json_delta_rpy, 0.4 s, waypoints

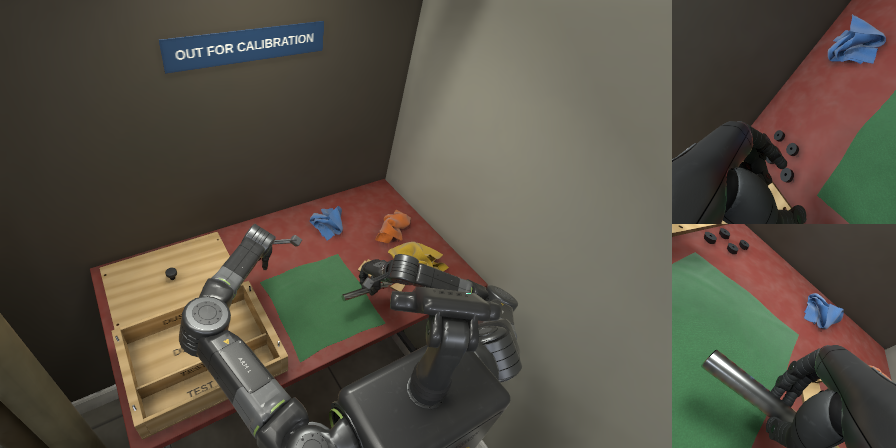R 438 -216 944, 0 0 -100, 100 0 0, 16, tips 15 30 124, 24 62 126, 7 61 125, -10 43 56, -22 42 51. L 646 47 993, 0 0 -100, -93 36 0, 27, tips 15 -18 124, 15 -76 125, 6 -44 74, -10 -40 66, -22 -39 60. Base. Camera -194 369 2026, 60 -41 -69, -49 -87 9

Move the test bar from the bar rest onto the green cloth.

{"right": {"position": {"x": 9.1, "y": 112.3, "z": -25.2}, "rotation": {"roll": -0.1, "pitch": 0.0, "yaw": 0.1}, "grip": 0.01, "thumb": {"thumb_x": 3.4, "thumb_y": 21.8, "thumb_z": -7.2}, "index": {"index_x": -2.7, "index_y": -11.5, "index_z": -4.4}, "middle": {"middle_x": -1.4, "middle_y": -10.3, "middle_z": -4.8}, "ring": {"ring_x": -0.1, "ring_y": 0.3, "ring_z": -0.3}, "little": {"little_x": 0.4, "little_y": 0.0, "little_z": 0.1}}, "left": {"position": {"x": 0.0, "y": 0.6, "z": -0.1}, "thumb": {"thumb_x": -0.1, "thumb_y": -0.2, "thumb_z": 0.0}, "index": {"index_x": 0.0, "index_y": 0.8, "index_z": 0.0}, "middle": {"middle_x": -0.3, "middle_y": -0.4, "middle_z": -0.6}, "ring": {"ring_x": -0.1, "ring_y": 0.0, "ring_z": -0.2}, "little": {"little_x": 0.4, "little_y": -0.5, "little_z": -0.4}}}
